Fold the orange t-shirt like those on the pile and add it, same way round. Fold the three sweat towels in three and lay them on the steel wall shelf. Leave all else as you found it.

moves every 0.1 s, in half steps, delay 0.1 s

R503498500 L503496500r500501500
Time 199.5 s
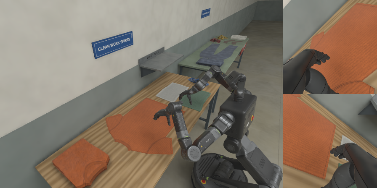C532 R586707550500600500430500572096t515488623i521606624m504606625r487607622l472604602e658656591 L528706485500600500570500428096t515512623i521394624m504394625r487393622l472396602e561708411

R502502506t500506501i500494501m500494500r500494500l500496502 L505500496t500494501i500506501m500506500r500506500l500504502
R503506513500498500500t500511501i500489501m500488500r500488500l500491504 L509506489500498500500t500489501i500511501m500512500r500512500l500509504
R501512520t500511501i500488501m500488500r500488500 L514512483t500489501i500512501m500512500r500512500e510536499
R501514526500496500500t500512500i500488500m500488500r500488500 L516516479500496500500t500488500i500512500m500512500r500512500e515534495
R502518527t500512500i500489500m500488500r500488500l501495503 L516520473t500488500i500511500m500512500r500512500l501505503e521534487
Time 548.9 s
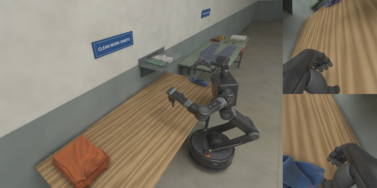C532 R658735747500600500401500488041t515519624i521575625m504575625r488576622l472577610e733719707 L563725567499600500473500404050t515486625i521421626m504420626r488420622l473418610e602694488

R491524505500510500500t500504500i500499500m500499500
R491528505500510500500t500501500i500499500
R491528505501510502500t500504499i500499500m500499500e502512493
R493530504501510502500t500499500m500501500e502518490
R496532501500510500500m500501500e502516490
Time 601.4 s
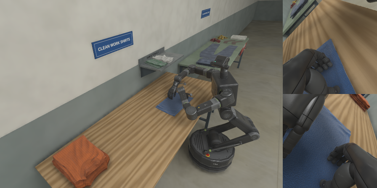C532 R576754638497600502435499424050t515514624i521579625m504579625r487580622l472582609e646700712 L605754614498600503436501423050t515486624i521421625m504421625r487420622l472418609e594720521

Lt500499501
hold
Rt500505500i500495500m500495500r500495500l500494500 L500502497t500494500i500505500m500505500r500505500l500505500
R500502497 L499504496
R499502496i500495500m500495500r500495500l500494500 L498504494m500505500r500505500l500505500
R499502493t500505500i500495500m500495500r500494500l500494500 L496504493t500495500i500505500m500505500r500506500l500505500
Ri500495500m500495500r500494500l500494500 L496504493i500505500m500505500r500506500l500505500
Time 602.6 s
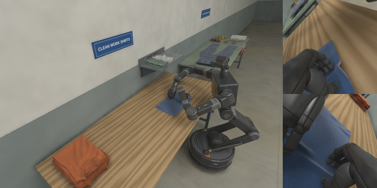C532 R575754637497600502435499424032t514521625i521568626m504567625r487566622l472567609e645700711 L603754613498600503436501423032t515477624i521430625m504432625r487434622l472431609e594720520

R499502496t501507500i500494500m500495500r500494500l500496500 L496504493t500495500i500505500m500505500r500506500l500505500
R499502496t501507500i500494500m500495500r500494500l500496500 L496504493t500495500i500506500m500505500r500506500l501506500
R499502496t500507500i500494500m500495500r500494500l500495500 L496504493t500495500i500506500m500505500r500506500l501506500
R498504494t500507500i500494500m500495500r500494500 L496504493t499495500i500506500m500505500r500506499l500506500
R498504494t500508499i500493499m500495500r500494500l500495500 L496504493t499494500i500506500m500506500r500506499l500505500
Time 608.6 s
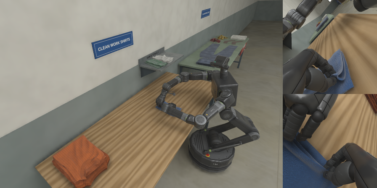C532 R535750592498596528436520426001t515535625i521552626m504551625r487548621l472549609e608696650 L563750568512593535441535427004t514465625i521446626m504446627r487453622l472451609e604721495

L503498500
hold
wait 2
R503498503
R504498505 L501496504
hold
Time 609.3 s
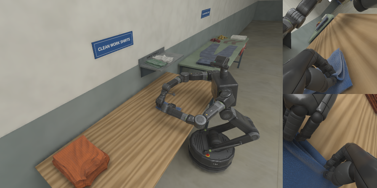C532 R535750592498596528436521426001t515535625i521552626m504551625r487548621l472549609e608696649 L563750567512593534441535427004t514465625i521446626m504446627r487453622l472451609e604721495

R503498503
hold
hold
R500498497 L500498497m500506497
R499498496t501505498i500501500m500505501r499508502l498508502 L498498494t501494498i500501499m500499498r499492501l498493501
R496498493t500489500i500518501m500516501r499524502l497520503 L496496493t501509500i500485501m500489499r499481501l497482502
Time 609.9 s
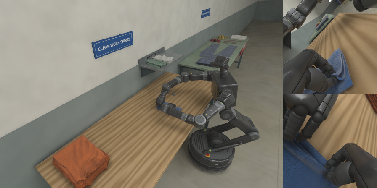C532 R535750592498596528436521426001t515535625i521552626m504551625r487548621l472549609e608696649 L563750568512593534441534427004t514465625i521446626m504446627r487453622l472451609e604721495

R495496494t500477499i500528499m500528500r498532501l500532500 L496496493t501520500i500478500m500478499r499472501l500470500
R496496493t500475500i500526499m501522500r501523500 L496496493t501522499i500480499m500480499r500475500
R498496494t500484499i500516498m501514499r502510499l503513498 L498498494t500515499i500486498m500486499r502486499
R498496494m500507499r502506499l502507499 L498498494m500493499r501493498l502494499
R496496493l501504499 L496496493t500501500
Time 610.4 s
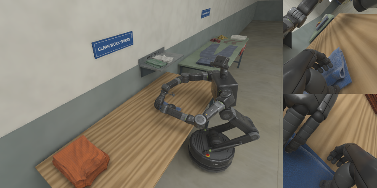C532 R534750590498596528436521426051t515513625i521580626m504578626r487578623l471581610e608696646 L561750565512593534441535427046t515485624i521424626m504424626r487423623l472421610e603720495

R495492488r500504499 L495492491i500499500
R493488485 L494486490
R496482483 L493482485
R500480484 L492480481
R504478489 L492480478e496482495
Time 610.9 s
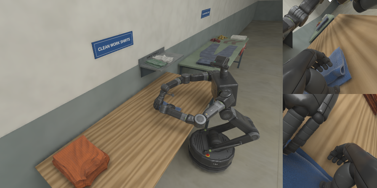C532 R531748586498596528436521426056t515511624i521582625m504582625r487583621l472585609e608695639 L559747562512593534441535427050t515486624i521421625m504420625r487420621l473418610e603719495

R508476491498502501500 L492478475498500501500
R515472490497506503500e501480507 L491476471497496503500
R519468492495510504500 L490472464494492505500
R523464491493514504500 L491470458491488505500
R525468486491518505500 L491468455488486505500
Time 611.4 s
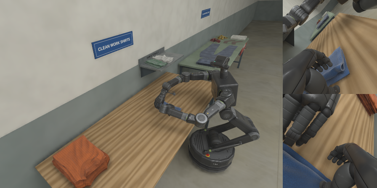C532 R534741583498597526432518428056t515511624i521582625m504582625r487583621l472585609e608691640 L556742554509594532443531424050t515486624i521421625m504420625r487420621l473418610e603714492

R524472488490520506500 L491468455488486505500
R522480489490520506500 L492470457490486506500
R520486493491520505500 L492476460491486505500
R520492493491520505500 L493478464493488504500
R520496499490522506500 L494482465491490502500
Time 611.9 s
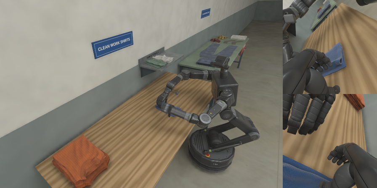C532 R539736579497598518420508441056t515511624i521582625m504582625r487583621l472585609e608687647 L553735542501597524452522415050t515486624i521421625m504420625r487420621l473418610e606709485

R523496502490524506500 L496482467493490501500
R522496505490524506500 L497482469494490502500
R525496505488524508500e501490520 L497482469494492502500
R525496508488526508500 L497484469494492502500
R525496510488528505500 L497484469493490501500
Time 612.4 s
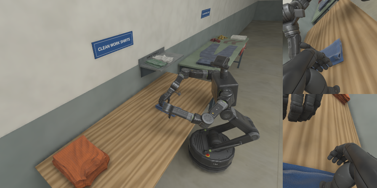C532 R544736579493599510409498459056t515511624i521582625m504582625r487583621l472585609e609686653 L551731533498598519459516410050t515486624i521421625m504420625r487420621l473418610e608706482

R525498510488528505500 L498484470493490501500
R525498508488526505500 L497484471494492500500
R525498508490528503500 L497486471496492501500e505484490
R525498508491528502500 L497486471496492501500
R524498506493528501500 L498486470493492501500
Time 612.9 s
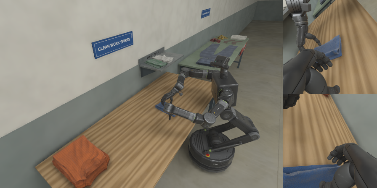C532 R550736581491600502402491483056t515511624i521582625m504582625r487583621l472585609e609686658 L549728524496599514466511407050t515486624i521421625m504420625r487420621l473418610e610703479

R522496505494528500500 L499486472494492500500
R523498502496528498500 L498488473494492500500
R523500502497526497500 L499488474494492500500
R523502502496526495500e497496479 L499488474494492500500
R520502502497528497500 L500488476494492500500
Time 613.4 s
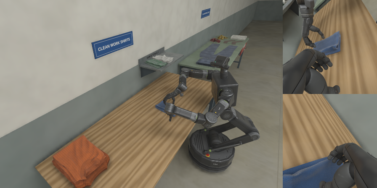C532 R555736581492600500401492508056t515511624i521582625m504582625r487583621l472585609e609686656 L548726516496600508473507404050t515486624i521421625m504420625r487420621l473418610e611701477

R520504502497530497500 L500488476494492500500
R521508500499530496500 L500490476496492498500
R521508500499528496500 L500490476496494498500
R520508499500528497500 L502492477496494498500
R518510500500530497500 L503492479496494498500
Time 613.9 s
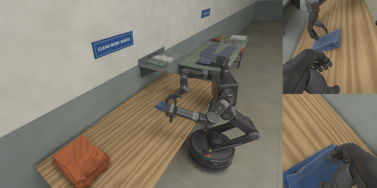C532 R560738581495600499406495534056t515511624i521582625m504582625r487583621l472585609e608687650 L547724509497600504480503402050t515486624i521421625m504420625r487420621l473418610e612699476

R520512499499532496500 L503492482496494498500
R520514499499532496500 L504492483496494498500
R518514500500530497500e500508469 L504494483497494497500
R520514499500530497500e500508466 L506496482497494497500
R517512499500530494500e501510467 L505496485497494497500
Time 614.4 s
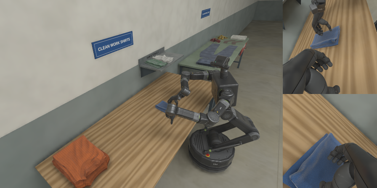C532 R565742580498600500419498558056t515511624i521582625m504582625r487583621l472585609e608690643 L548723504499600501485501401050t515486624i521421625m504420625r487420621l473418610e613697475

R513508500499520496500 L505496490
hold
hold
hold
hold
R503502500t500498500i500502500m500502500r500502500l500502500
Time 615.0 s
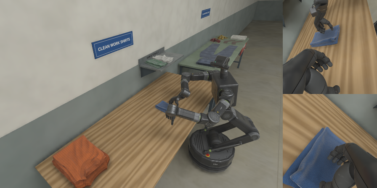C532 R567744580500600500426500568056t515511624i521582625m504582625r487583621l472585609e608691639 L548723502500600500487500401050t515486624i521421625m504420625r487420621l473418610e614697474

R502506499
R502512499
R501514502
R501516502
R501516502
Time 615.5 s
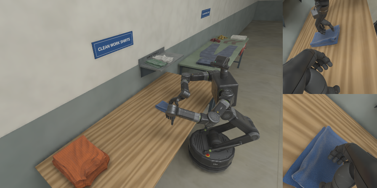C532 R567746579500600500426500567059t515509624i521584625m504584625r487585621l472587609e608693639 L548723502500600500487500401050t515486624i521421625m504420625r487420621l473418610e614697474

R503518500
R503518500
R502518499
R502514499
R503512500
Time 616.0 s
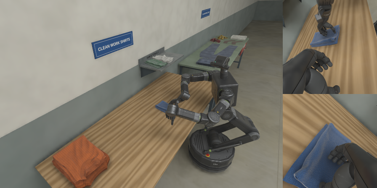C532 R567751579500600500426500568059t515509624i521584625m504584625r487585621l472587609e608696638 L548723502500600500487500401050t515486624i521421625m504420625r487420621l473418610e614697474

R503510500
hold
Ri500500501m501500501
hold
Rt501500501
hold
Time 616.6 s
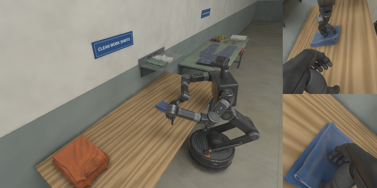C532 R567753579500600500426500568060t514509624i521584626m504584625r488585621l472587609e608697638 L548723502500600500487500401050t515486624i521421625m504420625r487420621l473418610e614697474

R501506502t501505500i500496500m500495500r500495500l500494500
R500506503t501504500 L501496502
Rm500495500r500495500l500494500
R501506504t501504500i500496500m500495500r500495500l500494500
R501506504i500495500m500495500r500495500l500494500
R500506506m500495500r500495500l500494500
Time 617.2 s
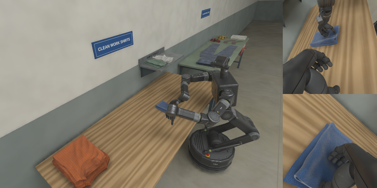C532 R566753579499600500426500568055t514511625i521581626m504580625r488579622l472579609e608697638 L548723502500600500487500401050t515486624i521421625m504420625r487420621l473418610e613697475

Rt500505500i500495500m500495500r500495500l500494500
R501506504i500494500m500495500r500495500l500494500
R501506504t500505500i500494500m500495500r500495500l500494500
R500506506t500506500i500494500m500495500r500495500l500495500
R500506506i500493500m500495500r500495500l500495500
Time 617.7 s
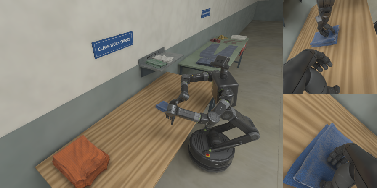C532 R565753580499600500426500567047t515513625i521575626m504574625r488572622l472570609e608697638 L548723502500600500487500401050t515486624i521421625m504420625r487420621l473418610e613697475

R500506506t501506500i500493499m500495500r500495500l501495500
Rt501507500i500492499m500495500r500495500l501495500
R500506503i500493499m500495500r500495500l500495500
R500506503t500507500m500496500r500495500l500495500
R500506506t500508499i500495500m500496500r500495500l500495500
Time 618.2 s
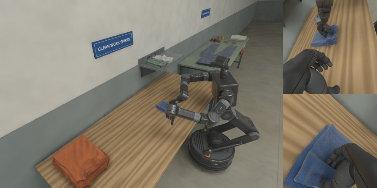C532 R564753581500600500426500568035t515517625i521567625m504567625r488564622l473562609e608697639 L548722502500600500487500401050t515486624i521421625m504420625r487420621l473418610e613697475

Rt500508499i500495500m500496500r500495500l500495500
R501506504t501508499m500496500r500495500l500495500
R501506504t501507500i500494500m500496501r500494500l500495500
R500506506t501507500i500494500m500496501r500494500l500495500
Rt500502500i500494500m500495500r500494500l500495500
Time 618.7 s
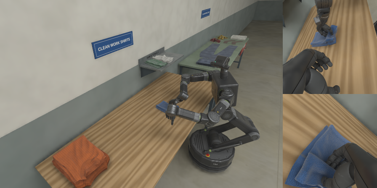C532 R564753582500600500426500568025t515522625i521562626m504562625r487557622l472554609e608697640 L548722502500600500487500401050t515486624i521421625m504420625r487420621l473418610e613697475

R500506503i500493499m500494499r500494499
R500508503i500492499m500494499r500493499
R501508504i500492499m500495500
Ri500493499m500495500
Ri500499499m500495500
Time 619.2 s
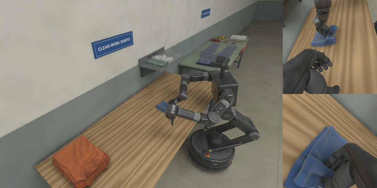C532 R563753582500600500426500568022t515519625i521555626m504555625r487549622l472549609e608697640 L548722502500600500487500401050t515486624i521421625m504420625r487420621l473418610e613697475

Rm500494500
Rm500496499
Rt501514498i500495499m500499499
R504508502t501519497i499493498m500498498
Rt501521496i499491498m501497498
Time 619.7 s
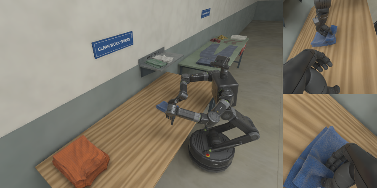C532 R563753582500600500426500568020t515519625i521554625m504552626r487548622l472549609e608697640 L548722502500600500487500401050t515486624i521421625m504420625r487420621l473418610e613697475

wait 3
Ri500492497m500496498
Rt501517496
hold
Rt501517497
hold
Rm500495499
Rt501517496i499492497
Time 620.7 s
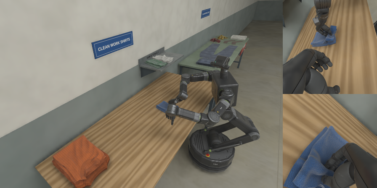C532 R563753582500600500426500567013t515524625i522552626m504553626r487548622l472549609e608697640 L548722502500600500487500401050t515486624i521421625m504420625r487420621l473418610e613697475

R501506502t501518496
R503500503503500500500i499491497m500494498
R501494504504500502500
R500486506504500505500e499486496
R499478508504500505500e500482500
R498470510504500505500t500518496i498491497e500478500
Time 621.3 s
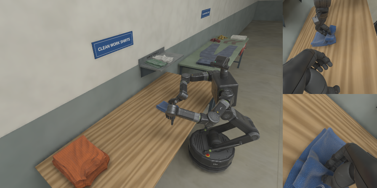C532 R562751583498600502426497567011t516525625i522551626m504551626r487548622l472549609e608695640 L548723502500600500487500401050t515486624i521421625m504420625r487420621l473418610e613697475

R496462511505500506500
R496458514506500508500
R495454515506500508500m501494498
R494446518508500509500
R491438521510500512500
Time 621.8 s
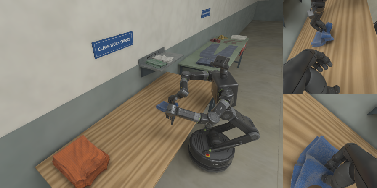C532 R560741586492599507426490567010t515526625i521551626m504551627r487548622l472549609e608689641 L548722502500600500487500401050t515486624i521421625m504420625r487420621l473418610e614697474

R490434525512500514500t501518496i500490497
R489434528512500514500m500494497
R491432529512500514500e505454503
R491434529512500514500m500493497
R494456521508500509500t501519496
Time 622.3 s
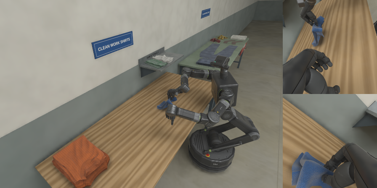C532 R557724593481597517429474565009t515526625i522550625m503551627r487548622l472549609e609679643 L548722502500600500487500401050t515486624i521421625m504420625r487420621l473418610e614697474

hold
hold
Rt501519495m501492496
hold
hold
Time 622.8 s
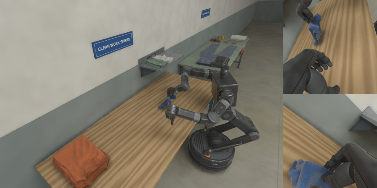C532 R556721595478596520429471564009t515527626i522550625m503551627r487548622l472549609e609676644 L548723502500600500487500401050t515486624i521421625m504420625r487420621l473418610e614697474

hold
hold
hold
hold
hold
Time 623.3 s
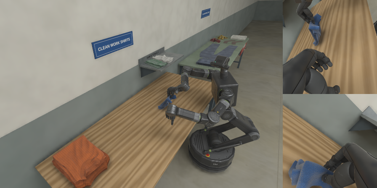C532 R556721595478596520429471564009t515527626i522550625m503551627r487548622l472549609e609676644 L548722502500600500487500401050t515486624i521421625m504420625r487420621l473418610e614697474

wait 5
R501490504503500503500
R501482507
R500472513504500505500
R499464517505502506500
R498456523508502509500
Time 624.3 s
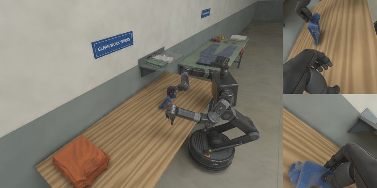C532 R556718596477595521430469564009t515527626i522550625m503551627r487548622l472549609e610674645 L548723502500600500487500401050t515486624i521421625m504420625r487420621l473418610e614697474

R498450525508500509500t501519495
R501442528509500511500
R503436531509500511500e514456517
R507432533510500512500e520446517
R509432535510500512500e526436515
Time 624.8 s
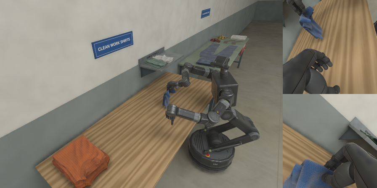C532 R555705602469591528433458561008t515527626i522550625m503551627r487548622l472549609e612667649 L548723502500600500487500401050t515486624i521421625m504420625r487420621l473418610e614697474

R511434535512500511500e533428511
R514436535509500511500e540422510
R516436537509500511500e546422508
R517436538509500511500e549428511
R519436541511500509500e544444518
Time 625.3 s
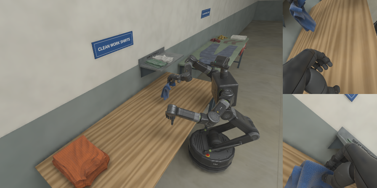C532 R557688611460584536438446557008t515527626i522550625m503551627r487548622l472549609e621648653 L548722502500600500487500401050t515486624i521421625m504420625r487420621l473418610e614697474

R521436540508500509500e536458524
R522438541508500509500
R524438543508500509500
R524440543508500509500
R522442541508500509500
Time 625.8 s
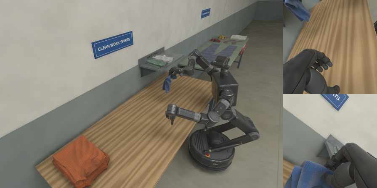C532 R562672622454578542442437552008t515527626i522550625m503551627r487548622l472549609e632636660 L548723502500600500487500401050t515486624i521421625m504420625r487420621l473418610e614697474

R524444543508498509500e539478533
R523442546508498509500e541478536
R525442547506500508500m502492496e541480536
R525444547506500508500
R527446548506500508500
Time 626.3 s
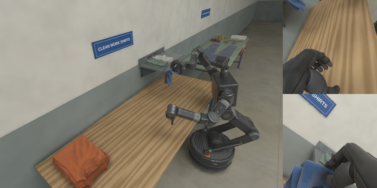C532 R566658632448572546446431548008t515527626i522550625m503551627r487548622l472549609e642631670 L548723502500600500487500401050t515486624i521421625m504420625r487420621l473418610e614697474

R529446549505498506500
R529444549505498506500
R530446551505498506500
R532448549505498506500
R532448549505498506500
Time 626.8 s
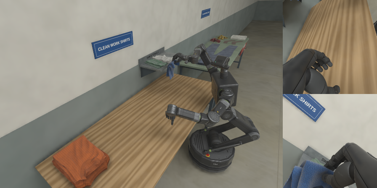C532 R573643646443566549450425543008t515527626i522550625m504552628r487548622l472549609e653629681 L548723502500600500487500401050t515486624i521421625m504420625r487420621l473418610e613697475

R532450549505500506500
R532454549504500505500
R531452552502498506500
R533452554504498507500e533520545
R534454555505498506500e525528545
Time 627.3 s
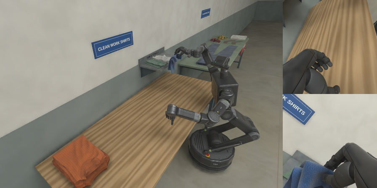C532 R581631658440562550452422540008t515528626i522550625m504552628r487548622l472549609e664631691 L548723502500600500487500401050t515486624i521421625m504420625r487420621l473418610e613697475

R532458556504498505500e518534545
R532460556504498505500e516536544
R534460558504500505500e517538541
R533464561505500506500e518540540
R533468564e515542540
